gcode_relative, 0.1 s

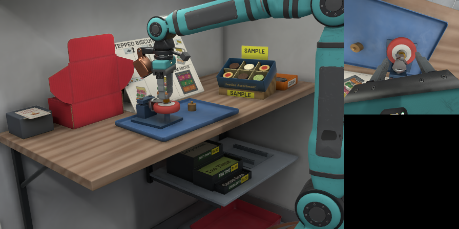R 504 316 117, 0 0 -100, -73 68 0, 72. Camera -773 844 474, 88 -38 -30, -41 -91 -4

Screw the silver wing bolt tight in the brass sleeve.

G91 G1 X-0.5 Y-0.5 Z9.2 A-0.3 B0.3 C0.2 S109.6
